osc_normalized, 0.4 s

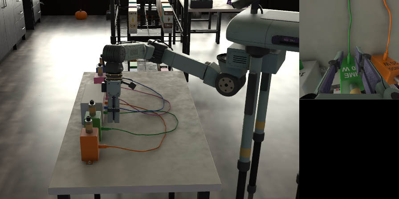R 564 416 85, -7 18 -98, -48 86 19, 30. Base. Camera -204 1655 793, 41 -82 -40, -90 -44 0

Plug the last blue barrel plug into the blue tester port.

[-0.277, -0.136, 0.369, -0.176, -0.072, -0.013, -0.25, 0.000, 0.000, 0.000]
